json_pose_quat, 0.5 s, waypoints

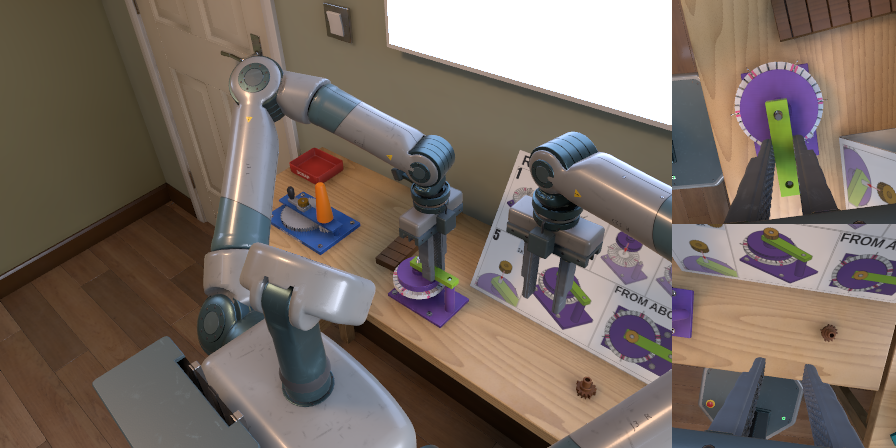R 463 -79 199, 0 0 -100, 7 -100 0, 42. L 465 163 96, 1 -2 -100, 100 7 1, 21. Camera -167 -434 944, 44 64 -63, 76 -64 -11
{"right": {"position": [0.463, -0.079, 0.199], "rotation": [0.002, 0.999, 0.036, 0.000], "gripper": 0.042}, "left": {"position": [0.465, 0.163, 0.096], "rotation": [0.010, 0.683, 0.730, -0.001], "gripper": 0.021}}

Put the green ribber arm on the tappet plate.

{"left": {"position": [0.465, 0.162, 0.091], "rotation": [0.002, 0.683, 0.730, -0.002], "gripper": 0.000}}
